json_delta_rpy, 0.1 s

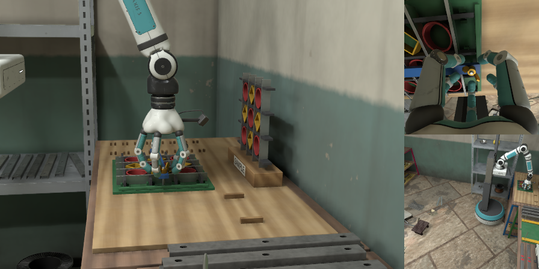R 521 -46 70, 0 0 -100, -85 -52 0, 59, tips 0 -35 146, 32 -11 146, 24 36 146, -20 28 146, -33 -10 146. Base. Camera 396 -1246 414, 18 96 -21, 98 -18 1

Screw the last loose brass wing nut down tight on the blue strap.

{"arm": {"position": {"x": -0.3, "y": 0.2, "z": 0.2}, "rotation": {"roll": 0.0, "pitch": 0.0, "yaw": 11.1}, "grip": 0.35}}
